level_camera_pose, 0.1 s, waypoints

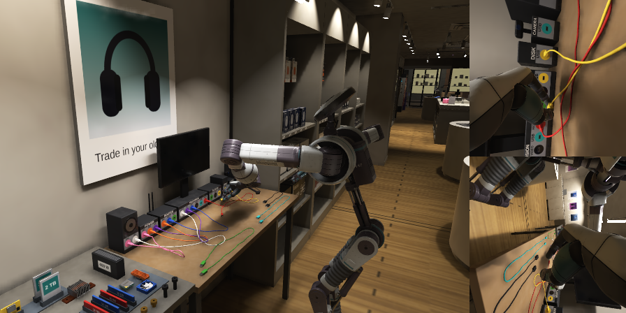R 422 697 2187, -75 66 -8, 0 -12 -99, 16, tips 21 33 153, 23 84 155, 9 54 92. L -64 785 2047, -71 66 -24, 41 12 -90, 3, tips 19 -41 154, 24 -73 156, 9 -56 78. Base. Camera 835, 0 24 97, 100 -1 0
R606674797425566492500488401016t500500500i500500500m500500500 L484696762429566476541512410003t500500500i500500500m500500500 B500500500

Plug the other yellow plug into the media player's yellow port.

R605674797425566492500488401016 L486695765425565492522513403000t502489497i502512497m500501501
